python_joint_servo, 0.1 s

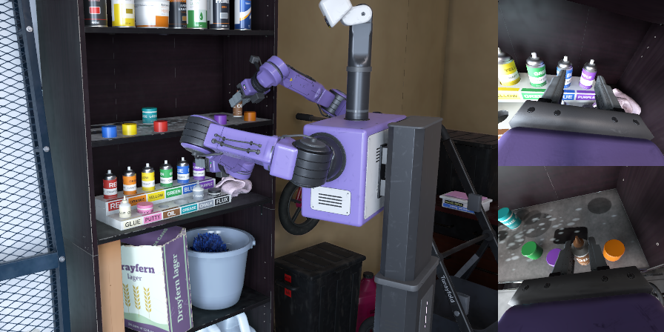R joints 104 42 109 116 4 132 27, 546 -167 1223, 82 -22 -53, -27 -96 0, 29. L joints 102 14 62 100 -19 70 97, 618 -85 1023, 92 -38 -11, -38 -92 0, 55. Torso joints 727. Base. Camera -499 1412 1422, 52 -83 -22, -85 -53 0
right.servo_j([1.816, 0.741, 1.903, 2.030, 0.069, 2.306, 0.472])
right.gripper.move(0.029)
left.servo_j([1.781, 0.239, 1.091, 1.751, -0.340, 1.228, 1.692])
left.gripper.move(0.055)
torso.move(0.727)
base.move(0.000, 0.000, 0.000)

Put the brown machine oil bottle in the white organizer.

right.servo_j([1.848, 0.708, 1.900, 2.128, 0.093, 2.379, 0.506])
right.gripper.move(0.000)
left.servo_j([1.903, 0.414, 1.080, 2.003, -0.316, 1.303, 1.641])
